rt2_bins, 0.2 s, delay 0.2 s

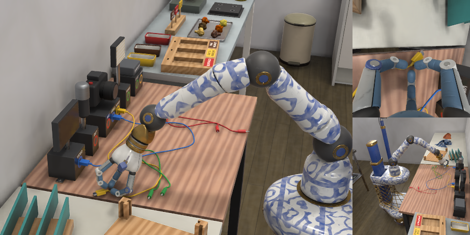R 665 218 12, 44 28 -85, 83 -48 26, 16, tips 0 -17 133, 13 8 132, -13 8 132. Base. Camera 176 1529 989, 20 -86 -47, -97 -24 3

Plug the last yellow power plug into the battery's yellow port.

0 130 130 126 124 133 131 214 128 128 128 128 127 128 128 127 128 128 128 128
